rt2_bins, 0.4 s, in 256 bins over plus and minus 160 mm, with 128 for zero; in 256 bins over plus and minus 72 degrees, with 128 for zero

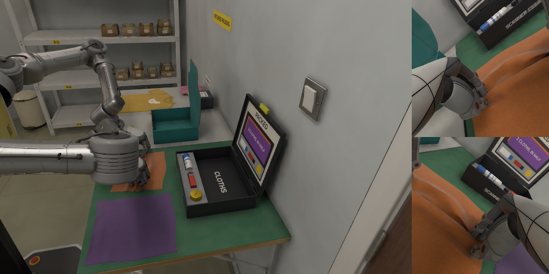R 495 41 18, 8 0 -100, 100 -3 8, 14, tips 14 25 134, 26 53 135, 7 58 136, -11 44 71. L 500 226 16, 8 0 -100, -100 4 -8, 0, tips 18 -45 131, 25 -60 134, 7 -61 134, -11 -46 61. Base. Camera 563 -743 701, 20 82 -53, 97 -22 2

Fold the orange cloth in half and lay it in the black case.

0 126 128 128 128 128 128 254 129 141 126 127 125 127 128 124 126 128 128 127 125 128 128 128 128 128 254 128 126 128 127 130 128 128 129 128 128 128 128 128 128 128
